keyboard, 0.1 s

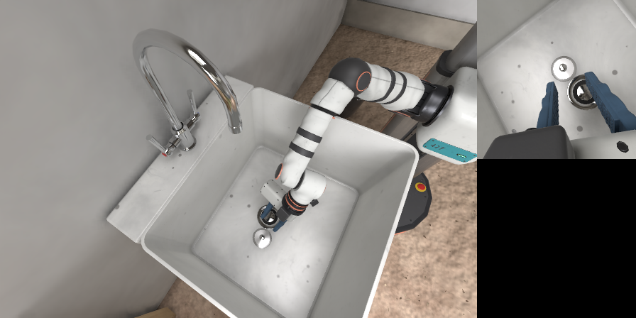R 46 738 134, -40 84 -35, -65 0 76, 43. Camera 1398, -9 89 45, 100 10 0

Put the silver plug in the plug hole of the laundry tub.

> a4 f8 s3
